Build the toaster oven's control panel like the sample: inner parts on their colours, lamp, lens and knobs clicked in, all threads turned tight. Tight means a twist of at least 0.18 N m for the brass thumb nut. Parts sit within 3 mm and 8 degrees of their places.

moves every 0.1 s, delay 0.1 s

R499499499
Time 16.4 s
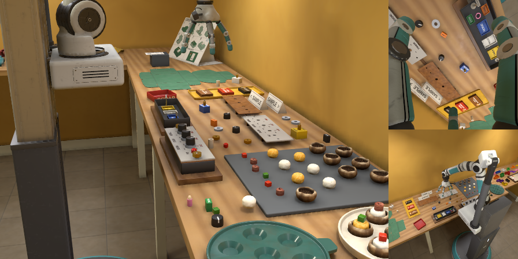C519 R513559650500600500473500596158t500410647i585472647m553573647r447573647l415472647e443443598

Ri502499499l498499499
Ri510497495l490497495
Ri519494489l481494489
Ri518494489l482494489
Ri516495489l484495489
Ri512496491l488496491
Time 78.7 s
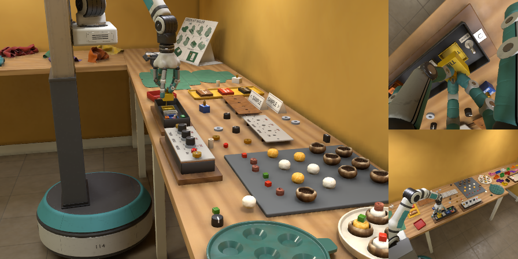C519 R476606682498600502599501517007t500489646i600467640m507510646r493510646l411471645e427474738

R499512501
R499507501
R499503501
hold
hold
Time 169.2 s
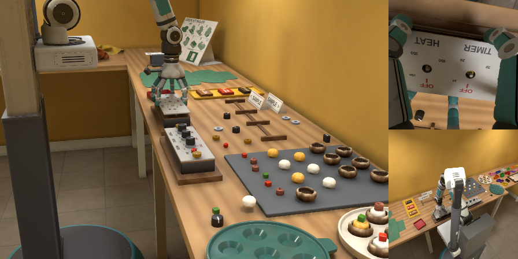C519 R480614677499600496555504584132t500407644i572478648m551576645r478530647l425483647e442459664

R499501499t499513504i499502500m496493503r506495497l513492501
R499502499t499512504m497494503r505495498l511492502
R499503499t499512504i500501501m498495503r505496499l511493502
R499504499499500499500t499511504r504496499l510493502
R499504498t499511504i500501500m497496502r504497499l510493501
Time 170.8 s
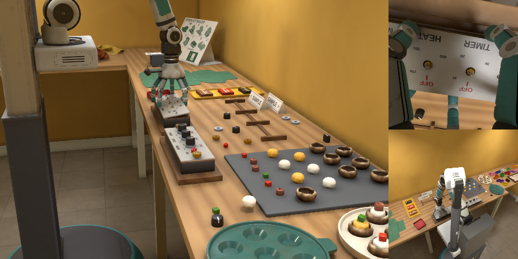C519 R481615677500600496554504584126t500415647i574476647m554574645r479528646l426480647e442459664

Rt500483492i522493491m506509493r463551492l477489492
R499499498t500485493i518494493r471541489l479490492
Ri510497495l488495494
Rm502502499l497498498
hold
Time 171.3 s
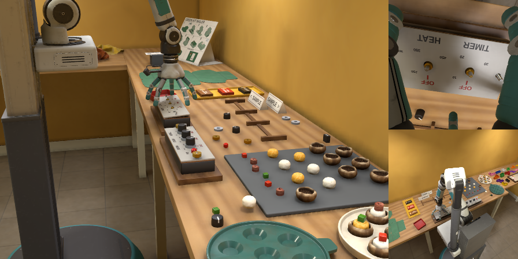C519 R480614677500600497555503584158t500396639i596469639m560583639r441581640l402469639e442459664

Rt500501500
hold
hold
R500501499t500501500
R500503499
R500503499
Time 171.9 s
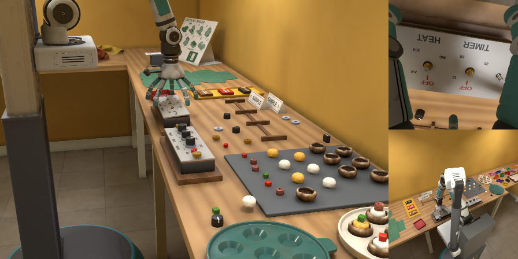C519 R480615677500600497555503584158t500397638i598468638m561584639r440583639l402468638e442459664

R500503499
R500503499
R500503499
R500503499
R500503499
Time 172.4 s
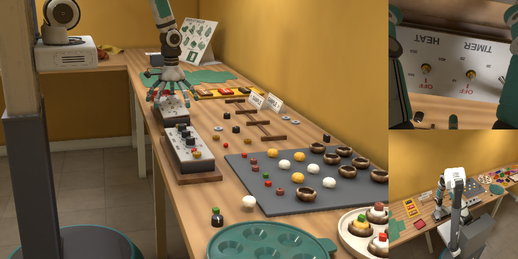C519 R481617677500600497555503584158t500397638i598468638m561584639r440583639l402468638e443460665

R501501499
R501499500
R501499500
R501499500
R501499500
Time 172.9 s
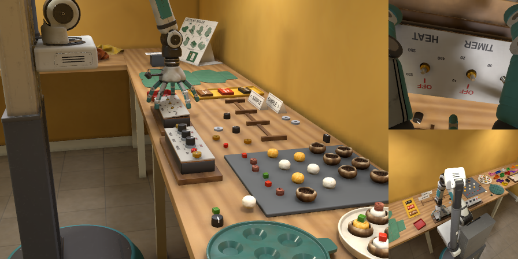C519 R481618678500600497555503584158t500397638i598468638m561584639r440583639l402468638e444461665

hold
hold
R498498499
R497496498
R497493498
R498491498t500501501m498497502r501498501l501500501
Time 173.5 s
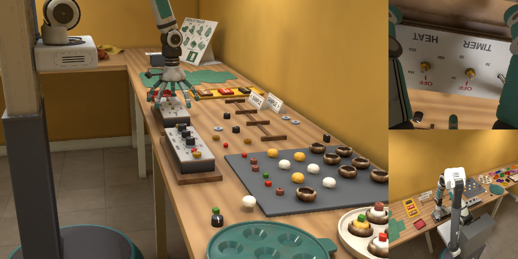C519 R481617678500600497555503584158t500397638i598468638m561584639r440583639l402468638e444461665

R499492499t500504503i497501503m496494504r503495504l505502503
R499493499t500507505i493502505m494492506r505493506l508503505
R499492499t500510506i490503506m494491506r507491506l510503506
R499490499t500511506i489503506m494491505r507490505l510503506
R499487499t500509504i490503504m494491503r507490503l509503504
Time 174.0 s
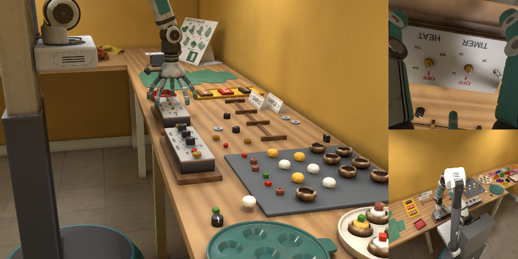C519 R481613678500600497555503584158t500404643i592470643m555576644r444577644l409471643e441458664

R500485499t500507501i491503502m494492501r505493501l509503502
R499487499t500505500i491503501m494492500r505493500l509503500
R500490498t500504500i491503501m494492500r505493500l510503500
R502494496t500505500i491503500m494492500r506492500l510503500
R504496494500499500500t500507500i490503500m494492500r507491500l510503500
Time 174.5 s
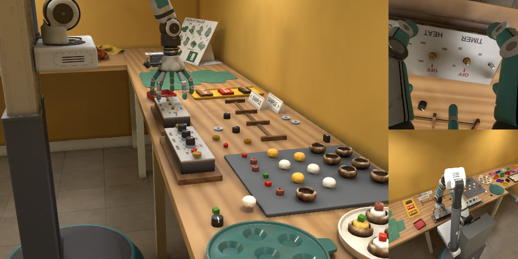C519 R481607678500600497555503584144t500416647i577475647m546562647r454564647l424475647e436454662

R507498490t500509500i490504500m493491500r507491500l510503500
R510499486500498500500t500510500i490504500m493491500r507491500l510504500
R513500482501497500500t500509500i489504500m493491500r507491500l511504500
R516499479501496500500t500509500i489503500m493491500r507491500l511504500
R519499476500497500500t500509500i489503500m493491500r507491500l511503500
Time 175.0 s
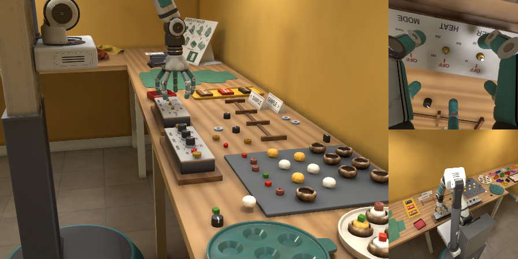C519 R486606672500600497552502585113t500430647i562480647m536549647r464550647l440481647e438455659

R519500474500497500500t500509500i489503500m493491500r507490500l511503500
R520500474500496500500t500509500i489504500m493491500r507490500l511504500
R521499474500496500500t500509500i489504500m493490500r507490500l511504500
R521499474500496500500t500510500i489504500m493490500r507490500l511504500
R520499473500496500500t500510500i489504500m493490500r507490500l512504500
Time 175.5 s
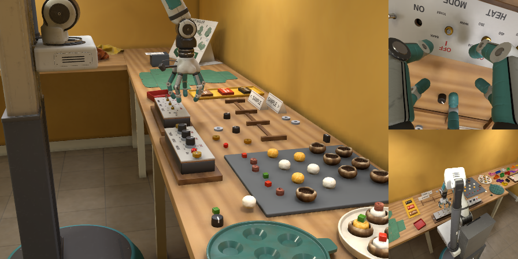C519 R497606659500600498546502589080t500444647i545485647m526536647r474536647l456486647e443457652

R520499473500497499500t500511500i489504500m493491500r507491500l512504500
R520499474500497499500t500511500i488503500r506491500l511504500
R520499475500496500500t500511500i489503500m497495500r503495500l505502500
R520499474500496500500t500511500i494502500m497496500r503496500l505501500
R520499474500497500500t500511500i496501500l504501500
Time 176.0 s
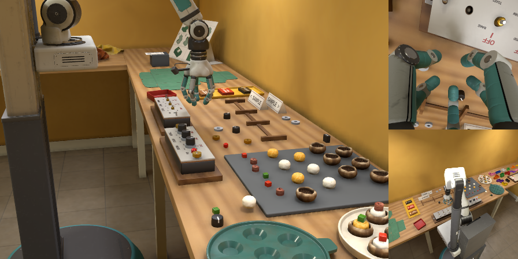C519 R508606645500600498540501592049t500461647i529491647m517524647r483523647l471491647e448461645

R521499474500497500500t500506500
R520500474500496500500t500506500
R520499474500496499500t500503499i496502498m498496498r502496498l505501498
R520499474500496499500t500503500i500500499m500500499r500500499l500500499
R520499475500496500500r499501500l499500500
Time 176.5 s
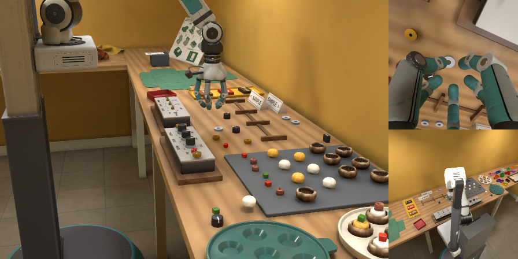C519 R520606631500600499533501594036t500472647i524492647m515521647r485520647l476492647e453466638

R520499475500496500500t500501500
R520499474500497500500
R520500474500497499500
R521501475500496499500
R520504475500496500500
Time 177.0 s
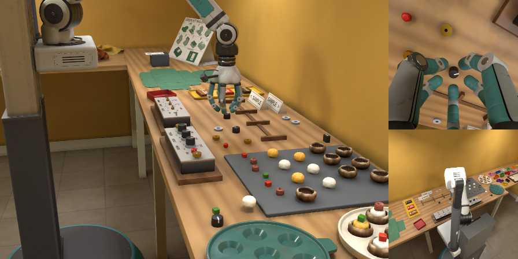C519 R532606618500600499527501596036t500474647i525492646m515521646r485521646l475492646e458473631

R520507475500496500500
R519511476500496500500
R518514477500497499500
R516517480500497499500
R513517483500497500500
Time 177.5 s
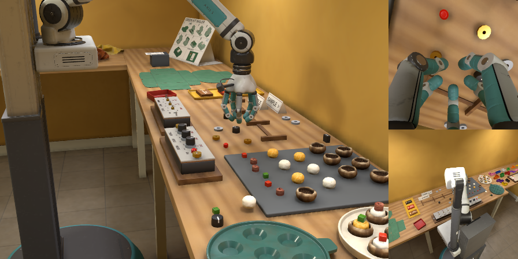C519 R543611605500600500520500598036t500474647i525492646m515521646r485521646l475492646e465486624

R509514488
R506510492500499499500
R503506495
R501504498
hold
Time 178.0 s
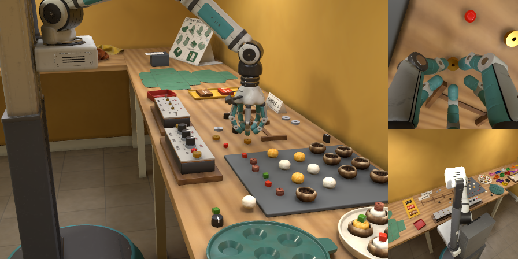C519 R548619598500600500516500599036t500474647i525492646m515521646r485521646l475492646e469496620

hold
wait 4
R499498501
hold
hold
hold
